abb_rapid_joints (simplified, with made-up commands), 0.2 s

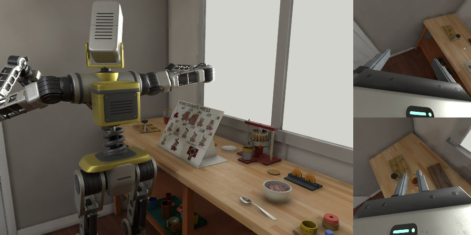R joints 56 104 -53 112 -116 52 48, 441 -546 328, 70 -32 -64, -42 -91 0, 24. L joints 55 48 -20 112 -109 86 7, 515 216 380, 63 -44 -64, -58 -82 0, 110. Torso joints 460. Base. Camera -1143 392 551, 82 -52 -22, -53 -85 0
T_ROB_R: MoveAbsJ [56.1,103.6,-52.9,112.1,-116.2,52.4,47.9], v10, fine, tool0;
T_ROB_R: g_MoveTo 24.2;
T_ROB_L: MoveAbsJ [54.5,47.7,-20.4,112.2,-108.6,86.3,6.9], v10, fine, tool0;
T_ROB_L: g_MoveTo 110.0;
Set_torso [460.4];
Set_base [0.0,0.0,0.0];

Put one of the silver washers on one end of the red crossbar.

T_ROB_R: MoveAbsJ [56.0,103.2,-52.7,111.8,-116.3,52.6,47.7], v150, fine, tool0;
T_ROB_L: MoveAbsJ [54.7,47.4,-20.7,111.8,-108.9,86.2,6.9], v150, fine, tool0;
Set_base [23.0,0.0,-0.1];
